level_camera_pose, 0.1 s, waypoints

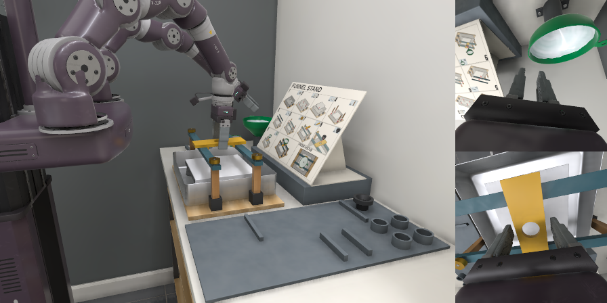R -28 255 928, -8 100 -2, -28 0 96, 76. L 118 194 1288, 72 69 6, 10 -20 98, 26. Base. Camera 406, 0 30 96, 100 1 0
R493564482492600498472500596076 L530548572572569506510480598026 B500500500

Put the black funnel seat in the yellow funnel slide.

R493559482493600498472500596076 L530548572571570506511480597026 B500501500
